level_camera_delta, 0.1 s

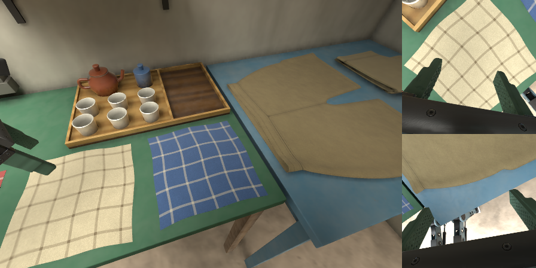R 469 215 216, -23 97 11, 97 24 -10, 110. L -302 280 191, 18 96 20, 75 0 -66, 75. Base. Head -5 49. Camera 1193, 0 76 65, 100 0 0

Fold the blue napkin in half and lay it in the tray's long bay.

R482517519502504510500 L500500500 B500500500 E500500
